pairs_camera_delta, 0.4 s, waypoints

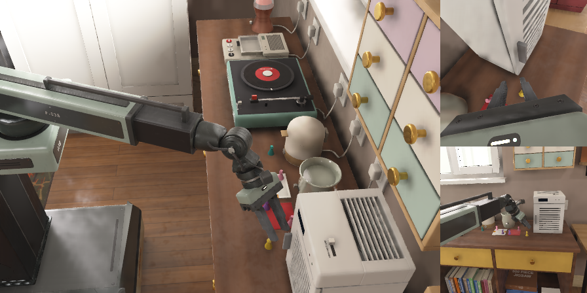R 149 216 1115, 43 87 24, -71 48 -51, 34. Camera 996, -1 -72 -69

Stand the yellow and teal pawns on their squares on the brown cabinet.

position x=-28 y=-2 z=+6 rotation rx=+0.5 ry=-3.8 rz=-2.9
